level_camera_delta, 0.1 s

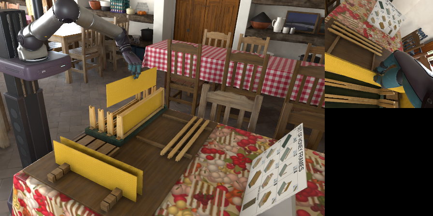R -124 467 1289, -2 100 -5, 73 -2 -68, 0, tips 14 39 125, 24 50 126, 6 54 124, -10 43 56, -22 42 51. Base. Camera 1526, 2 45 89, 100 -5 0

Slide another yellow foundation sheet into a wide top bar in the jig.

R501516516500495499501t503514496i499497498m500495498r500499500l501500500 B500500500
